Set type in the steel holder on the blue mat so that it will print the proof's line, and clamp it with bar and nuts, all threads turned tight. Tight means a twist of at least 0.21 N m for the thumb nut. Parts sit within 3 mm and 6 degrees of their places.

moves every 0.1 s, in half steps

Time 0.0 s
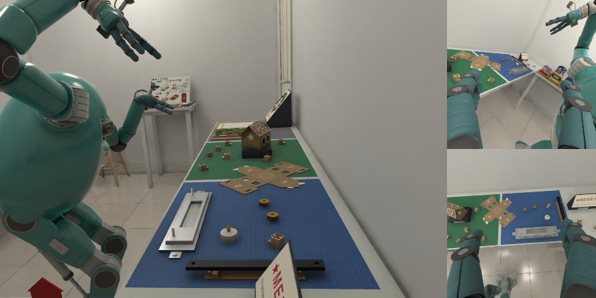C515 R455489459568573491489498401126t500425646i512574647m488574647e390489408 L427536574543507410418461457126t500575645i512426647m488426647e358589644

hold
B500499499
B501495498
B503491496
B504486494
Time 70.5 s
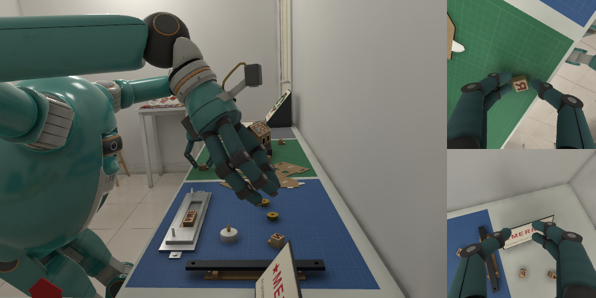C515 R515536342552579467463486408034t500474645i512525647m488525647e412493340 L477586524503600502405503470032t500526645i512476647m488476647e449517592

hold
hold
hold
Lt500495500i500505500m500505500
hold
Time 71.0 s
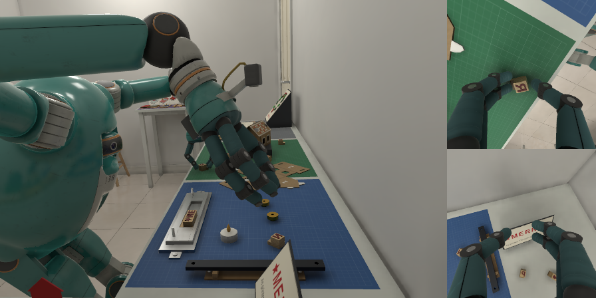C515 R515536342552579467463486408034t500474645i512525647m488525647e412493340 L477587524503600501405504470028t500523645i512478647m488478647e449518593

Lt500495500i500505500m500505500
Lt500495500i500505500m500505500
Lt500499500i500501500m500501500
Lt500496499i500503499m500504499
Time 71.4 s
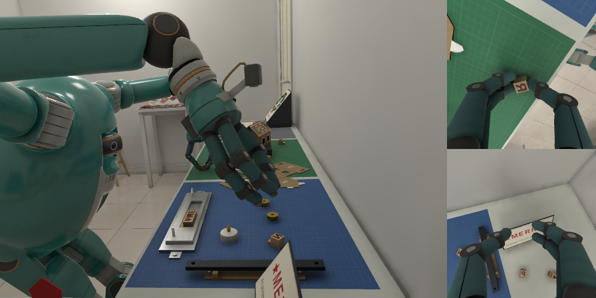C515 R515536342552579467463486408034t500474645i512525647m488525647e412493340 L477587524503600501405504470019t500519645i512482646m488482647e449518593

Lt500493497i500506498m500506498
Lt500491497i500507498m500507498
L500490500t500493498i500505499m500507498
L500472500499496498500m500508497
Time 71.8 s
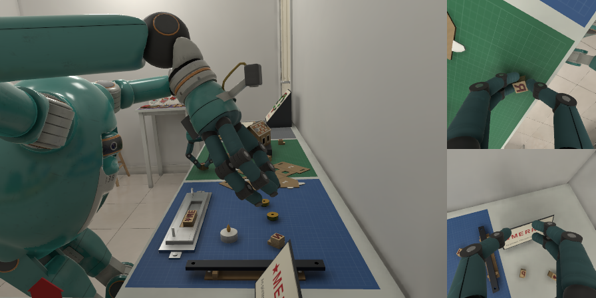C515 R515536342552579467463486408034t500474645i512525647m488525647e412493340 L477586524503600501405504470013t500515644i512489645m488483647e449517593

L499448487497484493500m500509497
L498426468493466483500i500501500
L498428442486448477500t500494498
L497452415476436473500e534480462
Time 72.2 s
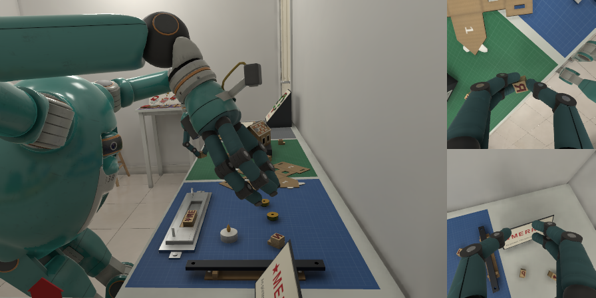C515 R515536342552579467463486408034t500474645i512525647m488525647e412493340 L477572518515599498415511448012t500516644i512490645m488483647e450512591

L497476399466428471500e547500450
L498490395454424473500t500495499
L498500395444424480500
L499502397437424489500t500496499i500499500m500507498
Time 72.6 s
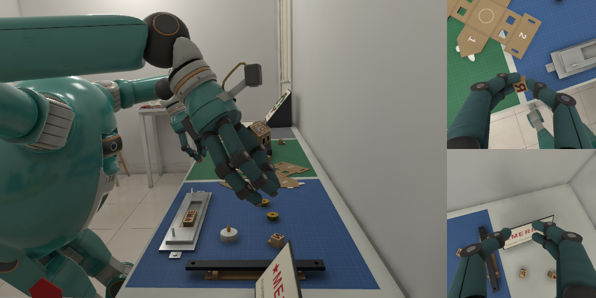C515 R515536342552579467463486408034t500474645i512525647m488525647e412494340 L477569492540589480462497407012t500516645i512490645m488483647e460516579

L499502397437424500500t500497499i500498501
L499500392440422518500t500498499m500505499
L502500389450420536500i500498501
L503500386463420546500t500499500i500498501
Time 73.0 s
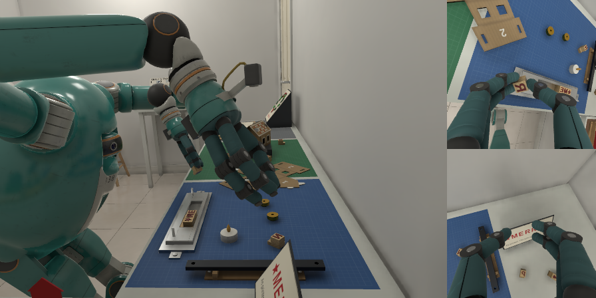C515 R515536342552579467463485408034t500474645i512525647m488525647e412494340 L478569472543585470514461409014t500516645i512488645m488483647e470529561

L501500383477420550500m500504499
L502498378493420551500e519498336
L502502378506424547500i500498500e507464333
L501510387517434536500t500499499m500503499e490454340
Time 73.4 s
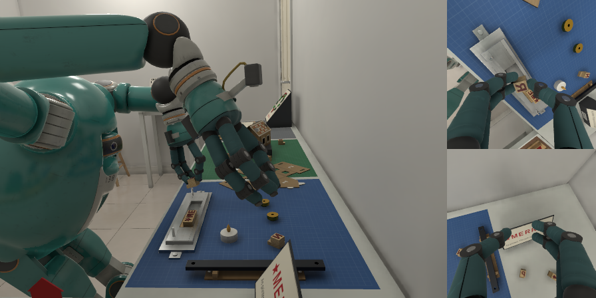C515 R515536342552579467463485408034t500474645i512525647m488525647e412493340 L478570444521597487578475442015t500517646i512486646m488483647e475529528

L501520409519448525500e479458366
L501528444514466514500e480472415
L503526477507480506500t500496499i500501500m500505499e488490461
L502516495t500493498i500504499m500507498
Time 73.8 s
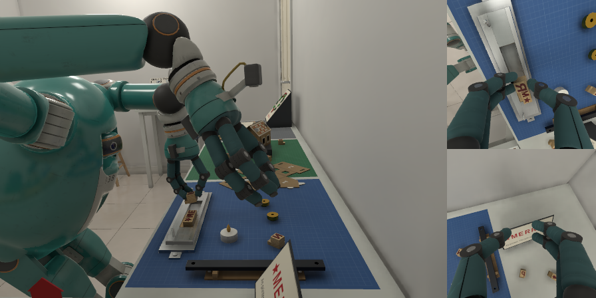C515 R515536342552579467463486408034t500474645i512525647m488525647e412493340 L478575433513599500591488459016t500518645i512485646m488483647e471523507

Lt500492497i500505498m500508497
L500500500500500500500t500494498i500503499m500507498
Lt500496499
Lt500497499i500499501m500506498
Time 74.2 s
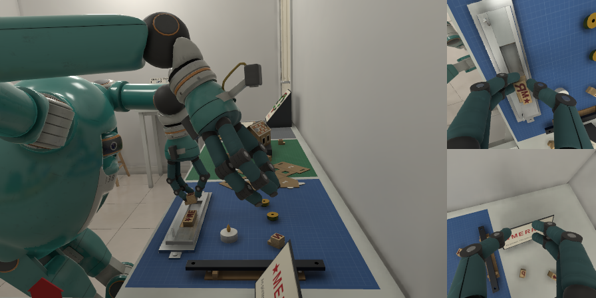C515 R515536342552579467463486408034t500474645i512525647m488525647e412493340 L478575433513599501591488460013t500516645i512489645m488483647e471523507

Li500498501
Lt500498500i500498501m500505499
Lt500499500i500498501m500504499
L503504501499502503500t500499500i500498501
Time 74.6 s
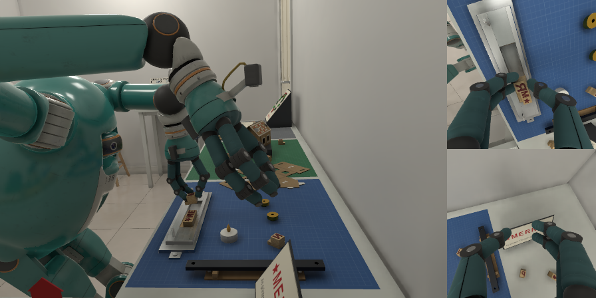C515 R515536342552579467463486408034t500474645i512525647m488525647e412493340 L478575433513599500591488460015t500517646i512487646m488483647e471523507

L503510501498504505500m500503499
L503518501499506507500
L502522499i500499500
L501524497
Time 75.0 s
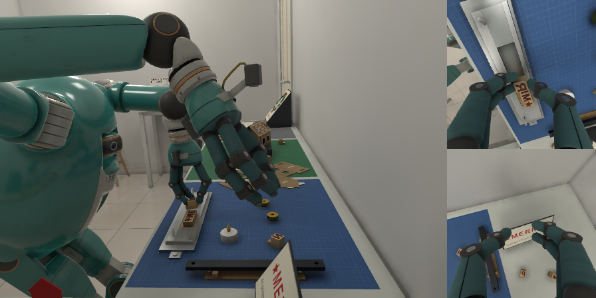C515 R515536342552579467463486408034t500474645i512525647m488525647e412493340 L479579433509600499590491457016t500517646i512486647m488483647e471526508

L501522497t500499500i500499500
L499518498
L496512500
L496506500500502504500
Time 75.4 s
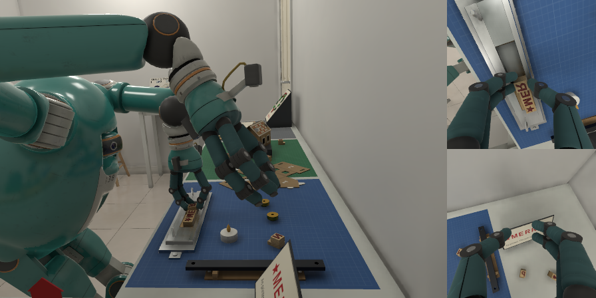C515 R515536342552579467463486408034t500474645i512525647m488525647e412493340 L478583433509600499590492457016t500518646i512485647m488483647e471528508

L502504499500502515500m500502499
L506506498501500523500
L507508497502500521500
L505506496502500514500t500498499
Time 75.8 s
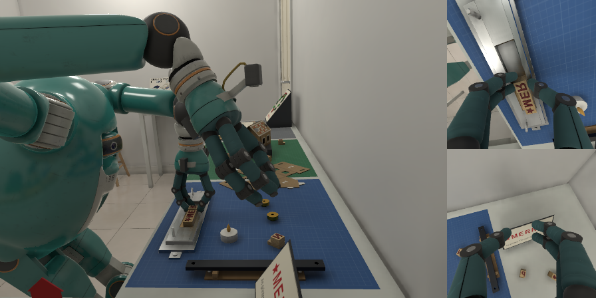C515 R515536342552579467463485408034t500474645i512525647m488525647e412493340 L479584433495600500590505457016t500518646i512485647m488483647e470530506

L504504498
L502504499
hold
hold
hold
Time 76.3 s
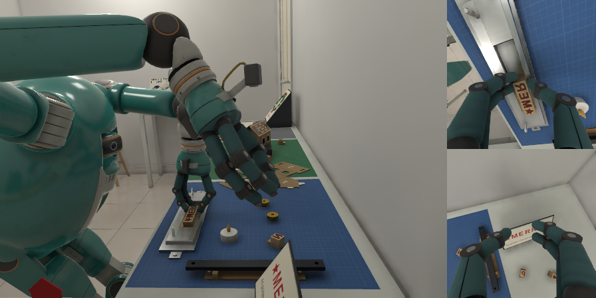C515 R515536342552579467463486408034t500474645i512525647m488525647e412493340 L479584433493600500590506457016t500517645i512485647m488483647e470530505

Lt500499500m500501500
Lt500501500i500499500m500499500
Lt500503500i500497500m500497500
Lt500505500i500496500m500496500
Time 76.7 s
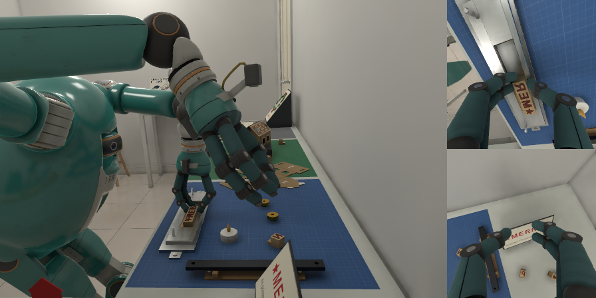C515 R515536342552579467463486408034t500474645i512525647m488525647e412493340 L479584433494600500590506457018t500517645i512484647m488481647e470530505

L500502500t500507500i500493500m500495500
Lt500510500i500492500m500495499
Lt500506500
Lt500502500m500498500
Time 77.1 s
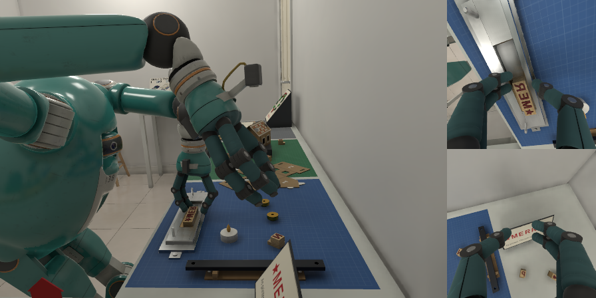C515 R515536342552579467463486408034t500474645i512525647m488525647e412493340 L480585433494600500590506457033t500527645i512477647m488476646e470530505

hold
L500494500
L501478502
L500460511502498499500
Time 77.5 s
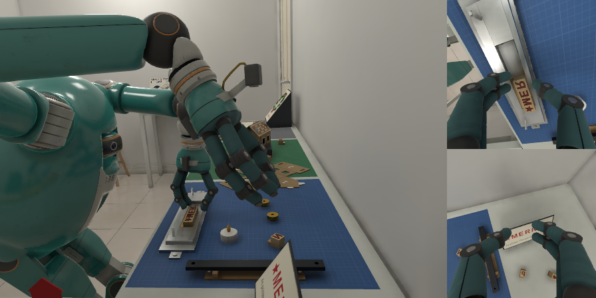C515 R515536342552579467463486408034t500474645i512525647m488525647e412493340 L480583433494600500590506457034t500526645i512475647m488475647e470529505

L503444538503494497500
L505438569504490494500
L508448598506488493500e524454590
L508464614508486492500e519448605
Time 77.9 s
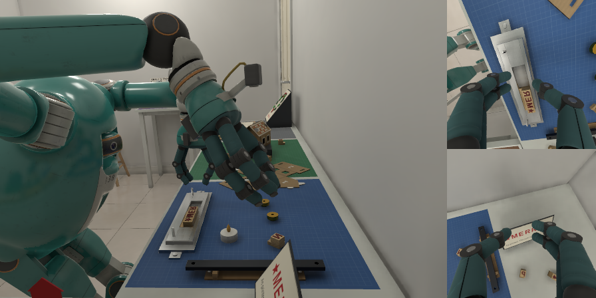C515 R515536342552579467463486408034t500474645i512525647m488525647e412493340 L481570449498600503593503464034t500526645i512475647m488475647e474522518

L507474622507484491500e512444612
L506478625507482491500e503458611
L508478624509480490500
L510478624508480488500e484468608
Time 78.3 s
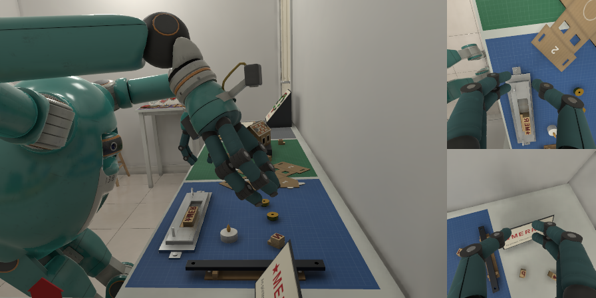C515 R515536342552579467463486408034t500474645i512525647m488525647e412494340 L482565476506599509597496477034t500526645i512475647m488475647e475513542

L508478624508480488500e473450607
L508478624507478486500e465456603
L507478622507478484500e458470602
L508478624507476484500
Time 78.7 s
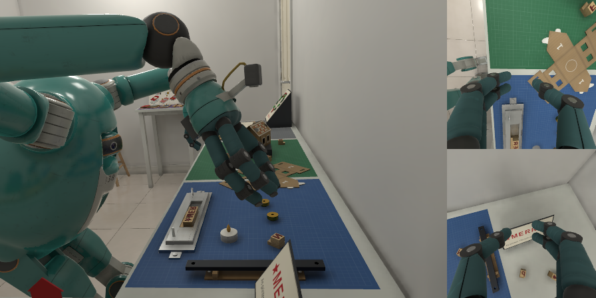C515 R515536342552579467463486408034t500474645i512525647m488525647e412493340 L483560503515598515599486492034t500526645i512475647m488475647e467504565

L507478622507476484500
L507480622507478484500
L507480622506478482500
L509478622505478481500
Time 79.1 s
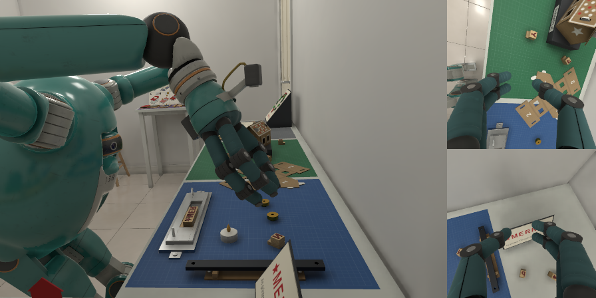C515 R515536342552579467463486408034t500474645i512525647m488525647e412493340 L485556529524595522596474508034t500526645i512475647m488475647e453502586

L509478622505478481500e409484579
L507478622503478481500
L507478622503478481500
L507478622503480481500
